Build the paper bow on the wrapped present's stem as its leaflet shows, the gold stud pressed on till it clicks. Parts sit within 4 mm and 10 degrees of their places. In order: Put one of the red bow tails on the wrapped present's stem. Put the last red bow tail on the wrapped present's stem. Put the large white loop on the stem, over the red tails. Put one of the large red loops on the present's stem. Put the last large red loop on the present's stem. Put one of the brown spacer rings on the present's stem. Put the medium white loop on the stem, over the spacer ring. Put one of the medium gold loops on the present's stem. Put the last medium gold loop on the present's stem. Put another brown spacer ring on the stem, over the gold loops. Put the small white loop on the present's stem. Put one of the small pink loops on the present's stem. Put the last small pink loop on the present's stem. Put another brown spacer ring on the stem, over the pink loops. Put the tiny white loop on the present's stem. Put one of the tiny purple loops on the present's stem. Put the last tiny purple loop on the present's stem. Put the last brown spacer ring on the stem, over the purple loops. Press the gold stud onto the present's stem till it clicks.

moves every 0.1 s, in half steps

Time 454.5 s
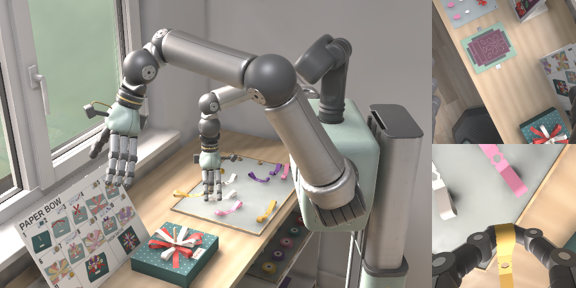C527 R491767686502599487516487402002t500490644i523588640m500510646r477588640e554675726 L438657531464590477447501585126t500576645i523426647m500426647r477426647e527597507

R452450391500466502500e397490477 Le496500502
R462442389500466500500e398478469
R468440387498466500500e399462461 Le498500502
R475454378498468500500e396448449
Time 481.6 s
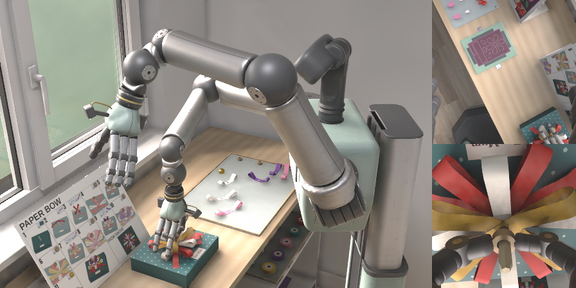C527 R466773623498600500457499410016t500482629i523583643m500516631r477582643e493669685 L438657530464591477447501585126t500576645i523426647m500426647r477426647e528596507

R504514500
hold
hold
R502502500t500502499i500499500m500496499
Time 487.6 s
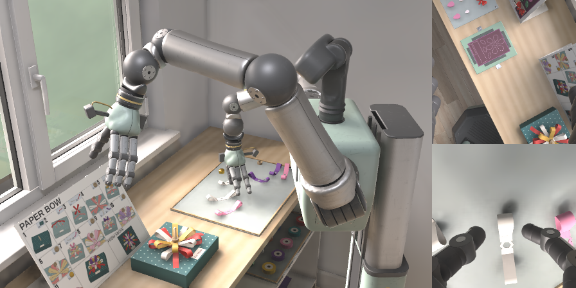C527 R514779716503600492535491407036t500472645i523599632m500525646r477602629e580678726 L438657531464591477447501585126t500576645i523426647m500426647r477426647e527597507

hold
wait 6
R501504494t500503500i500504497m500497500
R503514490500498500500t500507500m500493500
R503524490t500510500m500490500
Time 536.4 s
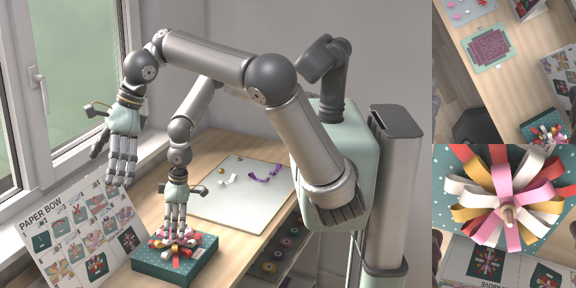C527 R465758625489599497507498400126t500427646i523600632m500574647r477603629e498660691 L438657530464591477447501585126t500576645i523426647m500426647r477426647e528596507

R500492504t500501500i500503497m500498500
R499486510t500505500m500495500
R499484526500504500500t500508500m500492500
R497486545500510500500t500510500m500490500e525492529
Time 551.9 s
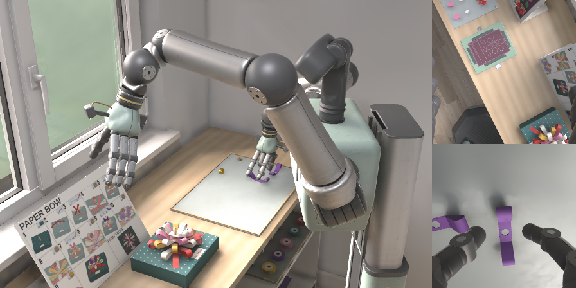C527 R547778742496600494444493417036t500472645i523600632m500526647r477603629e608670717 L438657531464591477447501585126t500576645i523426647m500426647r477426647e527597507

hold
hold
hold
hold
R503500494t500504500i500503497m500496500
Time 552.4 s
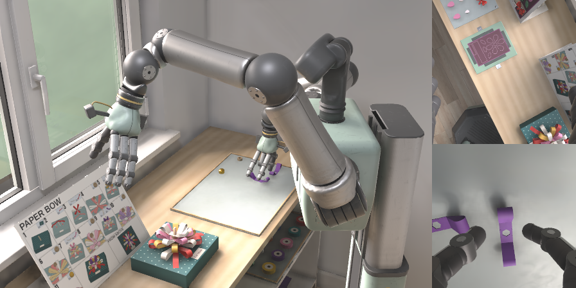C527 R547778742496600494444493417036t500472645i523600632m500526647r477603629e608670717 L438657531464591477447501585126t500576645i523426647m500426647r477426647e527596507

R505502489t500506499i500502498m500492498r500499501
R505512489t500502500i500503497m500499500r500500499
R505522489t500503499i500503497m500497499r500499500
R503528492t500501500i500504496m500501501r500501499
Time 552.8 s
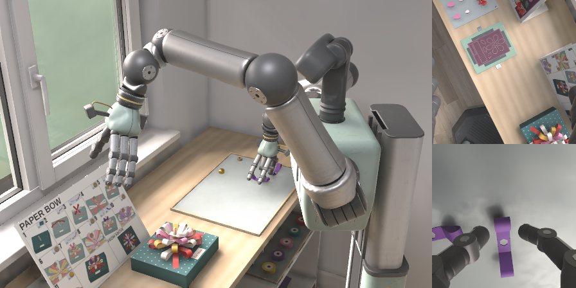C527 R548782740496600494444493417028t500476645i523599632m500522646r477601630e608670717 L438657531464591477447501585126t500576645i523426647m500426647r477426647e527596507

R502528496
R502520498
R502512498t500499500
hold
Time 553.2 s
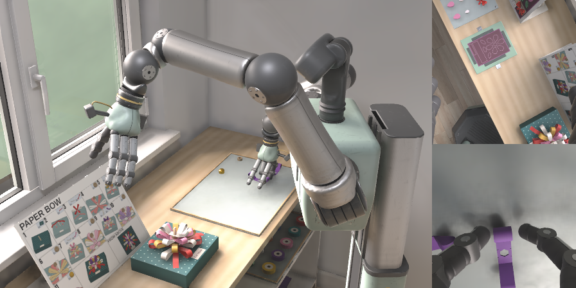C527 R548787739496600494444493417028t500477645i523599632m500522647r477603629e606671718 L438657531464591477447501585126t500576645i523426647m500426647r477426647e527596507

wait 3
Rt500501500i500503497m500498500
Rt500505500m500495500
Rm500495500
Rm500495500
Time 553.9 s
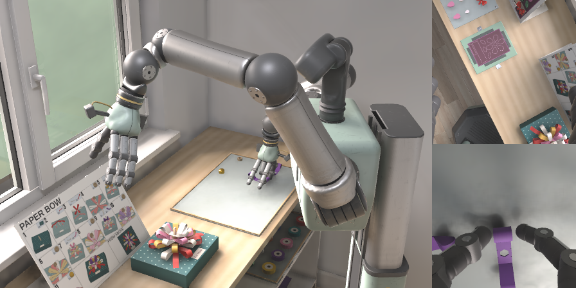C527 R548787739496600494444493417022t500479645i523598633m500519647r477603629e606671718 L438657531464590477447501585126t500576645i523426647m500426647r477426647e527596507

Rt500501500m500497499r500499501
Rt500504499i500503498m500492498r500497503
Rt500502500i500504496m500499500r500500501
Rt500503499i500503497m500496499r500499501
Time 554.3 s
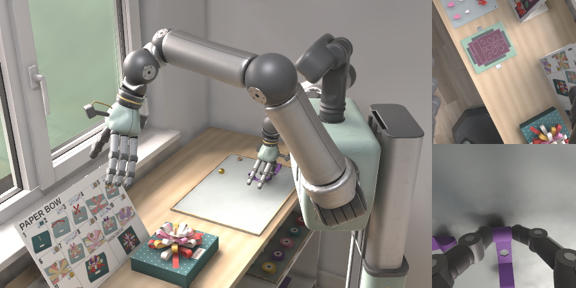C527 R548787739496600494444493417014t500482644i523600632m500513646r477602630e606671718 L438657531464590477447501585126t500576645i523426647m500426647r477426647e527596507

Rt500505498i500499501m500493497r500498502
Rt500507498i500494505m500491496r500494505
Rt500504499m500494498r500492506
Ri500494505m500496499r500493506
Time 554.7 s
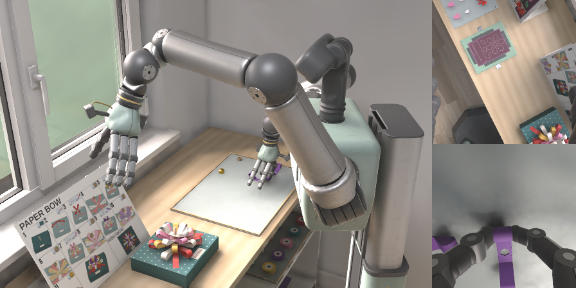C527 R548787739496600494444493417010t500484644i523597634m500511645r477596634e606671718 L438657531464590477447501585126t500576645i523426647m500426647r477426647e527596507

Ri500493505r500494504
Rm500496499r500495504
Ri500498501r500497502
Ri500498501
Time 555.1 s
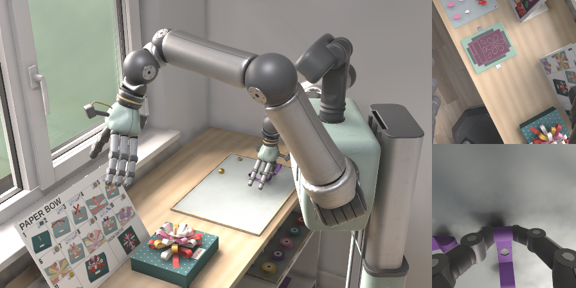C527 R548787739496600494444493417010t500484644i523590639m500512645r477591639e606671718 L438657531464590477447501585126t500576645i523426647m500426647r477426647e527596507

R502484500t500502500i500498501m500496499r500502498
R496468498i500497502
R472454487r500507495e496498500
R443446476500496500500e481504510
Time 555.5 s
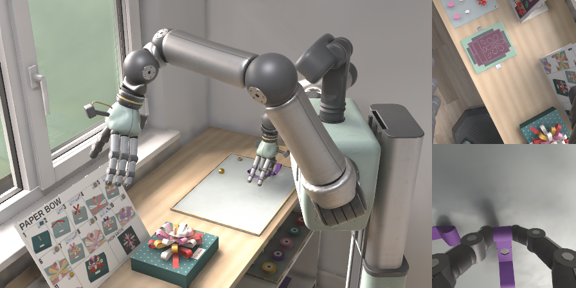C527 R547782739496600494444493417011t500483644i523588640m500512646r477588641e607670717 L438657531464590477447501585126t500576645i523426647m500426647r477426647e527597507

R414450465500488500500t500504499
R393458455500480498500
R387470444500472498500
R388476436500466498500
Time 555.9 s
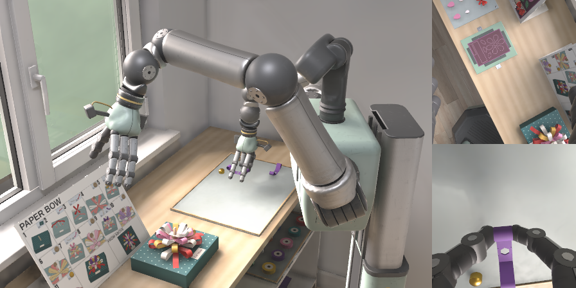C527 R523772730497600494457493410010t500484644i523588641m500512646r477591639e593671723 L438657531464590477447501585126t500576645i523426647m500426647r477426647e527597507

R394482427500466500500
R401488420500466500500
R406492414500464500500
R409494405500464500500
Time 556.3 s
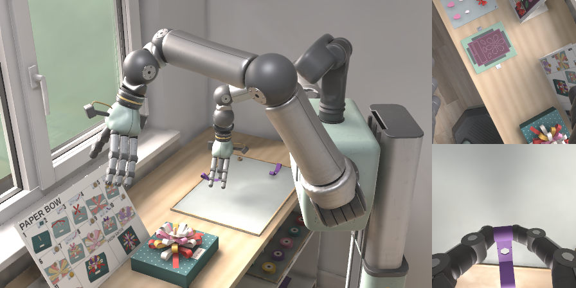C527 R504769715499600494478494403010t500484644i523588641m500512646r477591639e570673727 L438657531464590477447501585126t500576645i523426647m500426647r477426647e527597507

R419492398500466500500
R430486395500466500500
R438474388500464500500e394502483
R448460387502464500500e397492477
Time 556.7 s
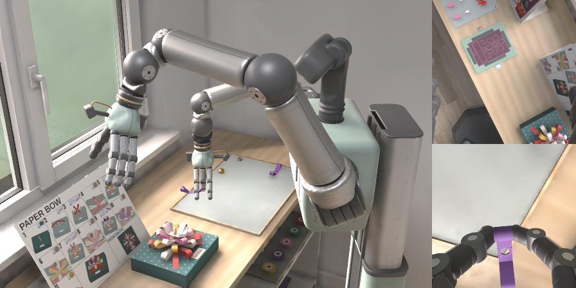C527 R485766690502600494508494401010t500484644i523588641m500512646r477591639e547675725 L438657531464590477447501585126t500576645i523426647m500426647r477426647e527596507

R457446386500466500500e402480470 Le497502506
R465440385500464500500e404462464 Le497502508
R473450382500464500500e404446454
R478462374500464500500e399428439
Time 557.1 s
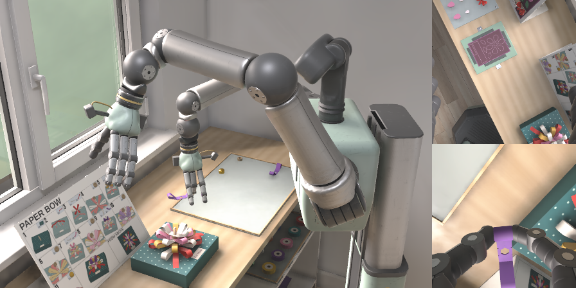C527 R476755666503600496535495406010t500484644i523587641m500512646r477591639e527667717 L438657531464590477447501585126t500576645i523426647m500426647r477426647e528596507

R486476371500468498500e399424424
R490486372500470498500e404442416
R497494382500476500500e419470422
R501498397498486500500e434492429
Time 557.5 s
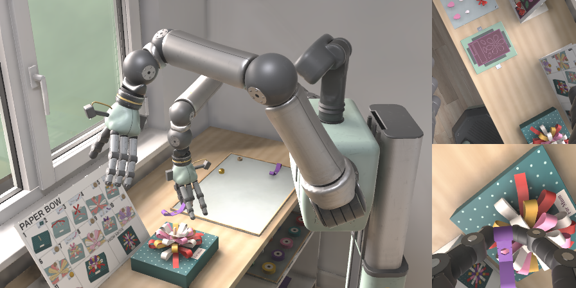C527 R473752639504600498555496416010t500484644i523587641m500512646r477591639e506654700 L438657530464591477447501585126t500576645i523426647m500426647r477426647e528596507

R503504431498494500500e456502450
R504508459
R504506483
hold
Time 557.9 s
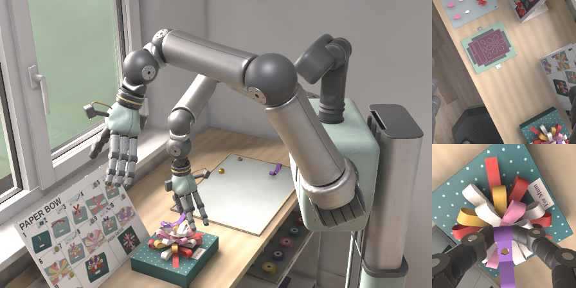C527 R474753629504600498557496418010t500484644i523587641m500512646r477591639e500654693 L438657530464591477447501585126t500576645i523426647m500426647r477426647e528596507

hold
hold
R502502500498500502500
R502506500499498506500
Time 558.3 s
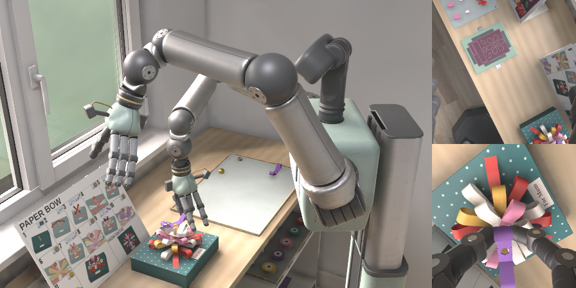C527 R474754629504600497557495418010t500484644i523587641m500512646r477591639e500655693 L438657531464590477447501585126t500576645i523426647m500426647r477426647e528596507

R502508500499498508500
R502508500499500508500
R502510500498500504500
R502512500
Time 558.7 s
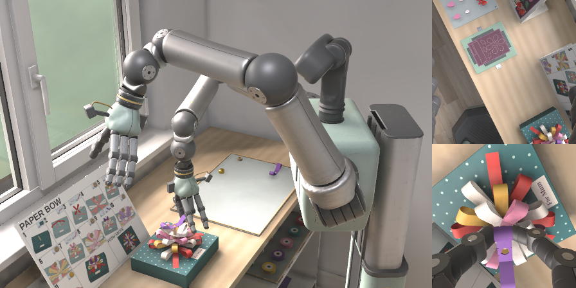C527 R474756629499600496558497418010t500484644i523587641m500512646r477591639e501656695 L438657531464591477447501585126t500576645i523426647m500426647r477426647e528596507

R502514500
R502512500
R502510500
R504508500
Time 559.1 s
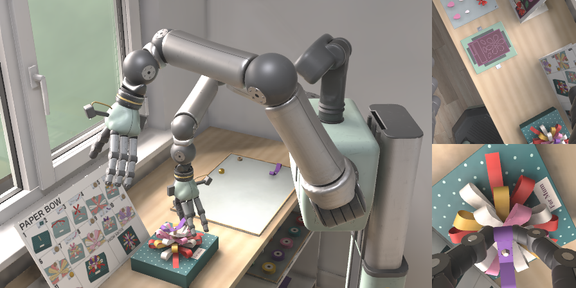C527 R474759629499600496558497418010t500484644i523587641m500512646r477591639e501658695 L438657530464591477447501585126t500576645i523426647m500426647r477426647e528596507

hold
hold
hold
R502500500t500502499m500498499r500501499
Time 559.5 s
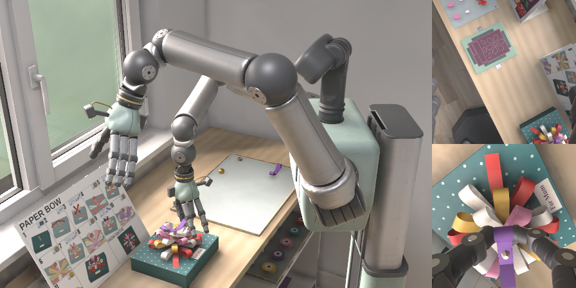C527 R474760629499600495558497418010t500484644i523587641m500512646r477591639e501658695 L438657530464591477447501585126t500576645i523426647m500426647r477426647e528596507

Rt500501500m500499500r500501500
Rt500499500m500501500
hold
Rt500498500m500501500r500501500
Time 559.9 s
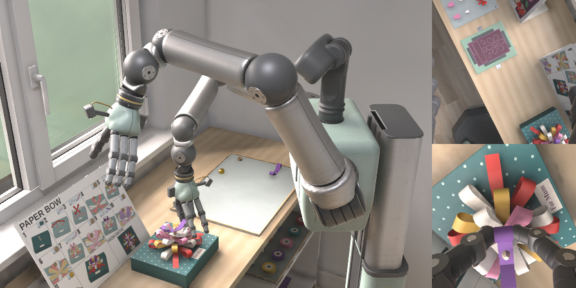C527 R474760629499600495558497418012t500483645i523587641m500513646r477591638e501659695 L438657531464591477447501585126t500576645i523426647m500426647r477426647e528596507

R502498498t500498500m500501500r500498501
Rt500494500i500501499m500506500r500500501
Rt500491500i500508495m500510500r500506496
Rt500491500i500511492m500511500r500509493
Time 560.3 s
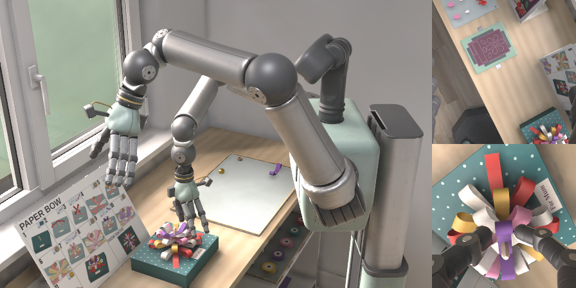C527 R474760629499600496558497418025t500477645i523592638m500520646r477592637e501659695 L438657530464591477447501585126t500576645i523426647m500426647r477426647e528596507

Ri500511492r500511492
Ri500505496r500508494
hold
R502500500i500504496
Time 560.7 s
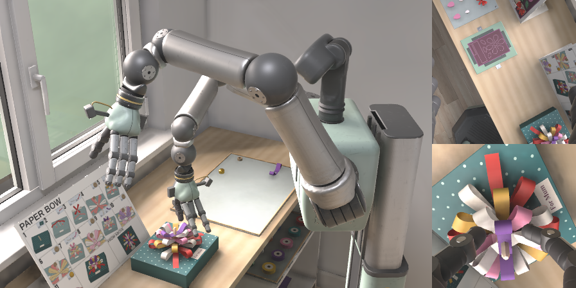C527 R474760629499600496558497418035t500473645i523599632m500525646r477601630e501659695 L438657531464591477447501585126t500576645i523426647m500426647r477426647e528596507

R502502500r500502498
R502504500i500503497
R502506498
R502508498
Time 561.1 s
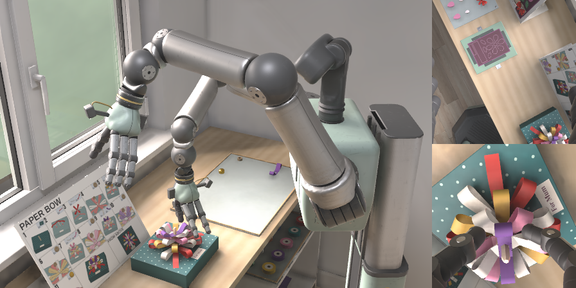C527 R474761629499600496558497418036t500472645i523599632m500526646r477603629e500659695 L438657531464591477447501585126t500576645i523426647m500426647r477426647e528596507

R502508500
R502498500
R502480498
R502468516
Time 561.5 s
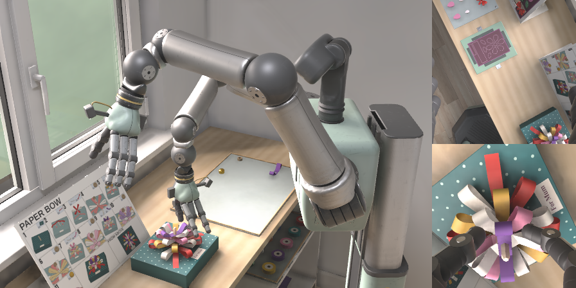C527 R474761629499600495558497418035t500472645i523599632m500526646r477603629e501659695 L438657531464591477447501585126t500576645i523426647m500426647r477426647e528596507

R501464550e536482534
R503470584500498500500i500504496e558486556
R504482610500496500500e574500566
R507494622500494500500e582512568
